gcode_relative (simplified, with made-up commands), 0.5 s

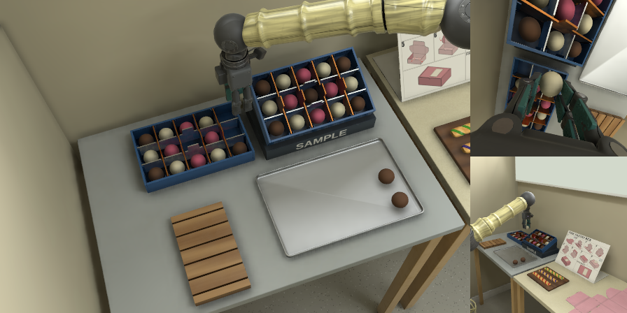R 913 -185 1054, -1 1 -100, -89 45 1, 38. Base. Camera 289 387 2100, 41 -35 -84, -72 -69 -6

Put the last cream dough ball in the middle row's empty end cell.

G91 G1 X34.9 Y17.8 Z-79.8 A-0.1 B0.1 C-0.4 S38.0
